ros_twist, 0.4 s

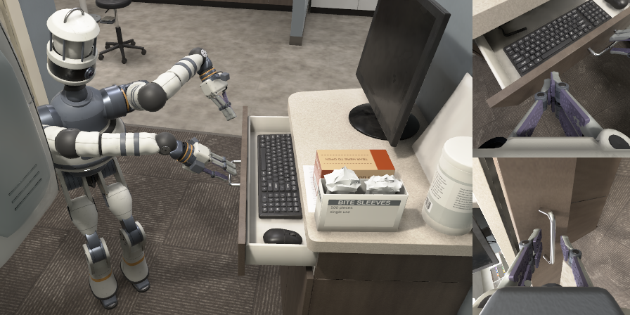R 502 302 61, 32 73 -61, -36 -50 -79, 34. L 304 451 129, 60 19 -78, 31 -95 0, 0. Camera 1421 -287 949, -66 45 -60, 56 83 0

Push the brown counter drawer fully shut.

right_twist: {linear: {x: -0.046, y: -0.180, z: 0.078}, angular: {x: 0.00, y: 0.00, z: 0.00}}
right_gripper: {position: 0.060}
left_twist: {linear: {x: 0.004, y: 0.009, z: -0.145}, angular: {x: 0.00, y: 0.00, z: 0.00}}
left_gripper: {position: 0.000}
